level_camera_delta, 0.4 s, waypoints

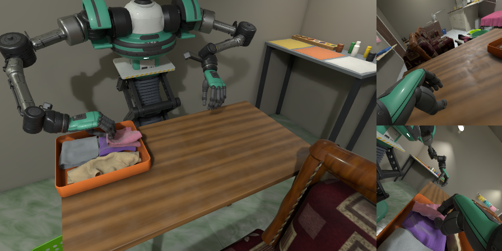R -278 476 640, 44 87 21, 78 -49 39, 2, tips 16 42 122, 20 58 125, 4 59 125, -13 55 122, -28 58 109. L 81 450 809, -18 96 -24, -45 14 88, 30, tips 14 -24 124, 21 -69 125, 4 -70 126, -13 -70 122, -27 -71 109. Base. Camera 541, 0 56 83, 100 -1 0

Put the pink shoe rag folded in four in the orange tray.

R431513465499500502498t500504498i500496499m500499500r500500500l500501500 L500500500500500500499t500500500i500500500m500501500r500500500l500500500 B500500500
